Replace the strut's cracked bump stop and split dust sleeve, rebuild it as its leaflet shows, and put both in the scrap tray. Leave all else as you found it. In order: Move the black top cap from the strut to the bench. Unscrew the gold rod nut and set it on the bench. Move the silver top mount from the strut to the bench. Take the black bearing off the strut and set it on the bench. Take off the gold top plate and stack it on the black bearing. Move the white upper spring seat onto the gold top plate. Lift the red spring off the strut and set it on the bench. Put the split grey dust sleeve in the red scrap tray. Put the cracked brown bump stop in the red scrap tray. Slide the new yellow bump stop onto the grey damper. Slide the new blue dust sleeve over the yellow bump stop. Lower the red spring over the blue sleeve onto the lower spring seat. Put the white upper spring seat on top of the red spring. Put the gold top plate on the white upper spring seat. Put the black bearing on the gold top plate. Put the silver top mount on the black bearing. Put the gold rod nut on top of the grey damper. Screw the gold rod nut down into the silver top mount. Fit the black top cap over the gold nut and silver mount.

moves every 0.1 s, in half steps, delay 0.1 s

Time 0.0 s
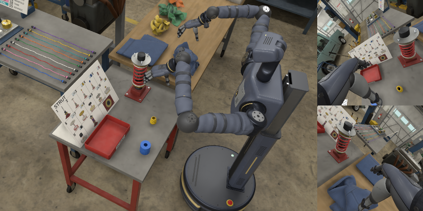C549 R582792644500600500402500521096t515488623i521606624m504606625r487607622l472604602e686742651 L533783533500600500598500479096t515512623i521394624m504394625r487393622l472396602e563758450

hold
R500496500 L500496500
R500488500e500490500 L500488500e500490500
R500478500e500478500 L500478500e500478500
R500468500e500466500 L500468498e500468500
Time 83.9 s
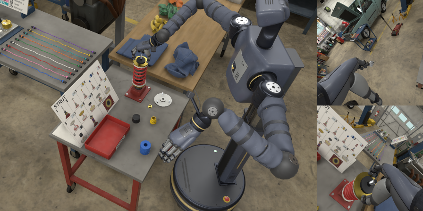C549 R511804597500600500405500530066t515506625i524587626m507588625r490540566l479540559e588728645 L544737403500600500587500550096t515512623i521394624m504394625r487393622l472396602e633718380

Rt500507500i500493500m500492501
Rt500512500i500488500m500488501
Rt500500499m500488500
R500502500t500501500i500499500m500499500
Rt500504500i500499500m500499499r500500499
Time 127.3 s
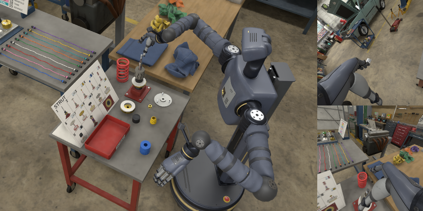C549 R511783597453587489478500597096t515488623i523603625m506606625r490540566l478539559e583762642 L544785403500600500587500550096t515512623i521394624m504394625r487393622l472396602e633764380

R500518500e500524500 L500516500e496526500
L500506500
hold
hold
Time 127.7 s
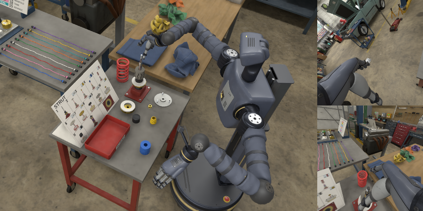C549 R511787597453587489478500597096t515488623i523603625m506606625r490540566l478539559e583767641 L544789403500600500587500550096t515512623i521394624m504394625r487393622l472396602e633769380

hold
L500502500
R500506500t500508502i501496500m500495500
R502522500t500514502i501489500m500488500
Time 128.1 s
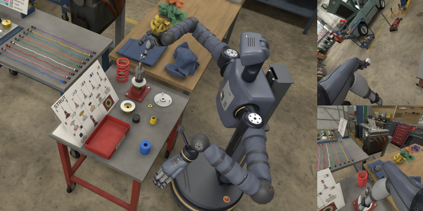C549 R511787597453587489478500597096t515488623i523603625m506606625r490540566l478539559e583767641 L544789403500600500587500550096t515512623i521394624m504394625r487393622l472396602e633769380

R502542502m500488500
R502564502500500498500t500508500m500490500
R500578500i500500499
R500582500t500496499m500498500
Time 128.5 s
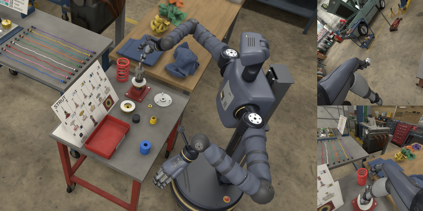C549 R512798597453588489478500597074t515503627i524592625m506593625r490540566l478539559e584770642 L544789403500600500587500550096t515512623i521394624m504394625r487393622l472396602e633769380

R502580500t500506500i499493500m500493499r500500498l500501498
R502570500t500500499i500499500m501500500r500501500l501500500
R502556500t500510500i500495500m500496500r500500499l501500499e504512502
R500540500t500496499i500504500m500503501r500500501l500500501
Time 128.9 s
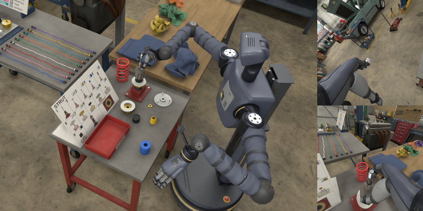C549 R512814597453588489478500597069t515505625i524588625m506589625r490540566l479539559e585776643 L544789403500600500587500550096t515512623i521394624m504394625r487393622l472396602e633769380

R500524500t500497499m500502500l500500501
R500512500
Ri500501500
hold
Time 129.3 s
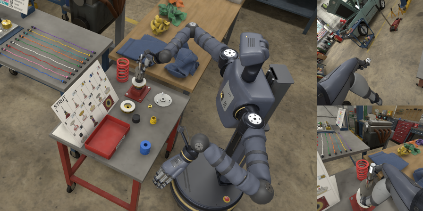C549 R512819597453588489478500597074t515503624i524591625m506591625r490540566l479539560e585777643 L544789403500600500587500550096t515512623i521394624m504394625r487393622l472396602e633770380

hold
R500506500
R500514500
R500520500
R500524500
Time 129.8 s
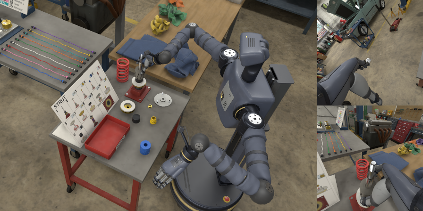C549 R512821597453588489478500597074t515502624i524591625m506591625r490540566l479539560e585778643 L544789403500600500587500550096t515512623i521394624m504394625r487393622l472396602e633770380

R500522500
R502520500
hold
R500502500
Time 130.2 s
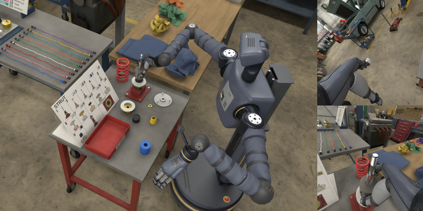C549 R512826597453588489478500597074t515502624i524591625m506591625r490540566l479539560e585780643 L544789403500600500587500550096t515512623i521394624m504394625r487393622l472396602e633770380

hold
R500500500
Rt500506500i500496500m500496500
Rt500514500i500488500m500488500
Rm500488500
Rt500512500i500489500m500488500
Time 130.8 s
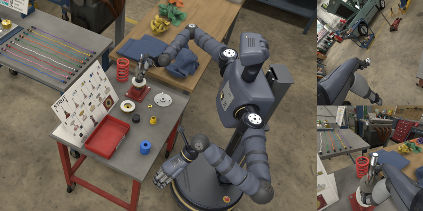C549 R512826597453588489478500597058t515511624i524584626m506584625r490540566l479539560e585780643 L544789403500600500587500550096t515512623i521394624m504394625r487393622l472396602e633770380

Rt500501500i500501500m500501500
Rt500505500i500501500m500500499r500500498l500500499
Rt501510500i500499500m500498499r500500497l501500497
Rt501511499i500497500m500496499
R500498502t501512498i500494499m500494499r500500497l501501497
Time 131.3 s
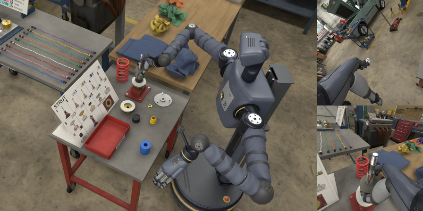C549 R512826597453588489478500597054t515513625i524581626m506581625r490540565l479539559e585780643 L544789403500600500587500550096t515512623i521394624m504394625r487393622l472396602e633770380

R500486502t500512498m500493499r500500497l501500497
R500474502
R500468500r500500497l500500498
R500468500t501513499r500500497l500500498
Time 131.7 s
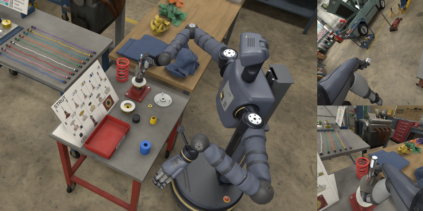C549 R512823597453588489478500597052t515513624i524579625m506580625r490540561l480539555e585779643 L544789403500600500587500550096t515512623i521394624m504394625r487393622l472396602e633770380

R500474500i499496500l500500498
R500482500
R500490500r500501498l500501499
hold
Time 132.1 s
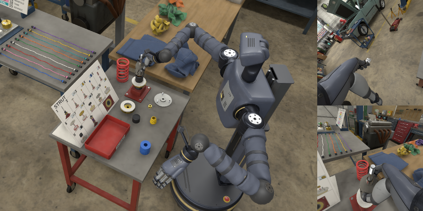C549 R512818597453588489478500597052t515513624i524580625m507580625r491540558l479539553e585778643 L544789403500600500587500550096t515512623i521394624m504394625r487393622l472396602e633770380

hold
Rr499501499l500501499
R500498502
R500488502
R500474502r500502499l500501499
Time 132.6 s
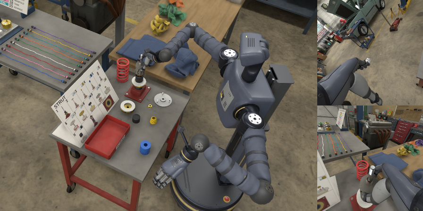C549 R512817597453588489478500597052t515513624i524580625m506580625r490541557l478541551e585777643 L544789403500600500587500550096t515512623i521394624m504394625r487393622l472396602e633770380

R500460500e500482502
R500448500e498476502
R500434500e498476500 Le500500502
R500422500e496476498
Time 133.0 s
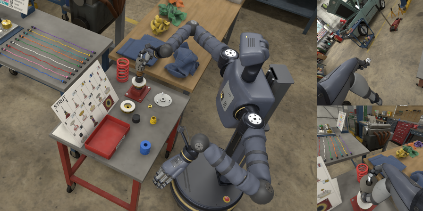C549 R512807597453588489478500597052t515513624i524580625m506580625r490543556l478542550e585774643 L544789403500600500587500550096t515512623i521394624m504394625r487393622l472396602e633770380

R500416500e492474495
R502416500e491474493
R500416500e491472493
R498418498500498500500e493460491
